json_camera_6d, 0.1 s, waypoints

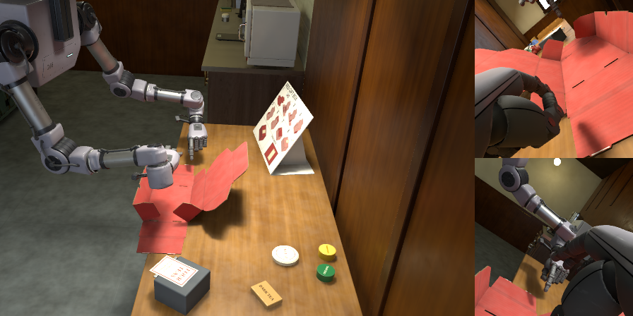R -255 37 1578, -8 41 91, 6 -91 42, 96, tips 15 -12 123, 26 106 124, 5 107 125, -16 106 122, -40 102 103. L -183 -10 1921, 0 99 17, -14 -17 98, 0, tips 33 -78 95, 26 -110 121, 5 -40 64, -11 -37 58, -27 -36 55. Base. Camera 1763, 5 -87 -49
{"right": {"position": [-0.255, 0.037, 1.578], "rotation": [-0.995, -0.086, -0.049, 0.058, -0.908, 0.415], "gripper": 0.096, "thumb": [0.015, -0.012, 0.123], "index": [0.026, 0.106, 0.124], "middle": [0.005, 0.107, 0.125], "ring": [-0.016, 0.106, 0.122], "little": [-0.040, 0.102, 0.103]}, "left": {"position": [-0.183, -0.010, 1.921], "rotation": [-0.991, 0.021, -0.136, -0.137, -0.169, 0.976], "gripper": 0.000, "thumb": [0.033, -0.078, 0.095], "index": [0.026, -0.110, 0.121], "middle": [0.005, -0.040, 0.064], "ring": [-0.011, -0.037, 0.058], "little": [-0.027, -0.036, 0.055]}, "base": [0.000, 0.000, 0.000]}

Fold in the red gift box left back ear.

{"right": {"position": [-0.255, 0.037, 1.578], "rotation": [-0.996, -0.081, -0.044, 0.054, -0.903, 0.427], "gripper": 0.096, "thumb": [0.015, -0.012, 0.123], "index": [0.026, 0.106, 0.125], "middle": [0.005, 0.107, 0.125], "ring": [-0.016, 0.106, 0.122], "little": [-0.040, 0.103, 0.103]}, "left": {"position": [-0.184, -0.010, 1.921], "rotation": [-0.991, 0.023, -0.132, -0.134, -0.165, 0.977], "gripper": 0.000, "thumb": [0.033, -0.079, 0.094], "index": [0.026, -0.110, 0.121], "middle": [0.005, -0.040, 0.064], "ring": [-0.011, -0.038, 0.059], "little": [-0.027, -0.036, 0.055]}, "base": [0.007, 0.007, -0.004]}
